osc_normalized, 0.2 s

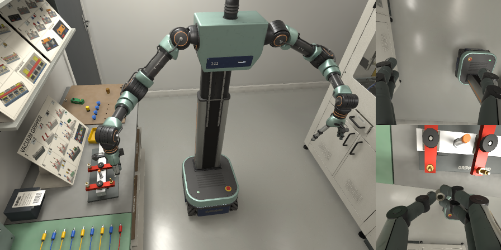R 461 -570 144, -6 -1 -100, -98 -19 7, 3, tips 0 -11 145, 12 11 147, -12 8 146. L 378 503 138, 0 0 -100, 0 -100 0, 126, tips 0 75 145, 12 -74 147, -12 -74 147. Base. Camera 1201 -356 1046, -74 11 -66, 13 99 1

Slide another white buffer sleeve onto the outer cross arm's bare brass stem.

[0.018, -0.035, -0.005, 0.000, 0.000, 0.000, 1.00, 0.000, 0.000, 0.000, 0.000, 0.000, 0.000, 0.000, 0.000, 0.000, -0.001, -0.002, 0.001, 0.000, 0.000, 0.000, -1.00, 0.000, 0.000, 0.000, 0.000, 0.000, 0.000, 0.000, 0.000, 0.000, 0.000, 0.000, 0.000]
